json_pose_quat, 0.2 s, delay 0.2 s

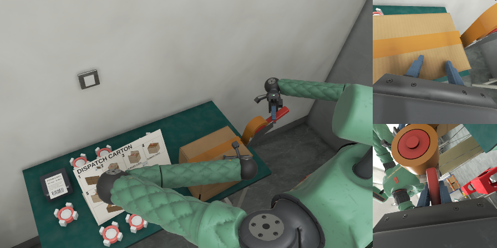R 543 -425 258, -73 66 -19, -3 -31 -95, 22. L 502 -118 229, 64 -36 -68, -49 -87 0, 55. Base. Camera 5 567 1375, 51 -41 -75, -59 -81 5
{"right": {"position": [0.543, -0.425, 0.258], "rotation": [0.542, -0.741, -0.220, 0.329], "gripper": 0.022}, "left": {"position": [0.502, -0.118, 0.229], "rotation": [0.101, 0.888, -0.230, 0.386], "gripper": 0.055}, "base": [0.000, 0.000, 0.000]}

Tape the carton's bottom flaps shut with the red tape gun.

{"right": {"position": [0.543, -0.434, 0.264], "rotation": [0.549, -0.736, -0.224, 0.327], "gripper": 0.000}, "left": {"position": [0.502, -0.117, 0.222], "rotation": [0.098, 0.891, -0.230, 0.380]}}
